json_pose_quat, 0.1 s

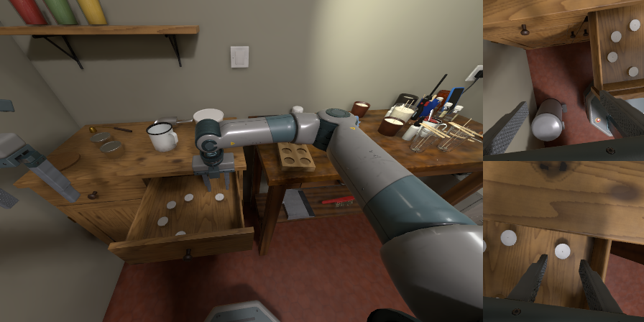R 548 32 100, 15 -1 -99, 0 -100 1, 57. L 423 439 266, 0 0 -100, 0 -100 0, 128. Base. Head -7 41. Camera 138 -8 589, 74 -9 -66, -12 -99 0
{"right": {"position": [0.548, 0.032, 0.100], "rotation": [0.003, 0.997, 0.001, 0.074], "gripper": 0.057}, "left": {"position": [0.423, 0.439, 0.266], "rotation": [0.001, 1.000, 0.000, -0.001], "gripper": 0.128}, "base": [0.000, 0.000, 0.000], "head": [-0.123, 0.722]}

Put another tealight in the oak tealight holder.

{"right": {"position": [0.555, 0.033, 0.053], "rotation": [0.001, 0.997, 0.001, 0.075]}}
